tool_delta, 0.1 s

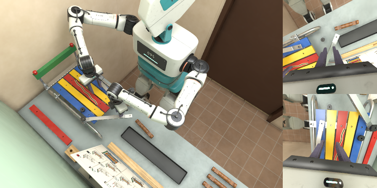R -260 1091 622, 1 100 0, -70 0 -71, 51. L -109 1091 464, 0 100 0, 57 0 -82, 25. Base. Camera 1255, 1 88 47, 100 -2 0

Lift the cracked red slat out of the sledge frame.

R473535501500499494505 L491485501500500455477 B500500500
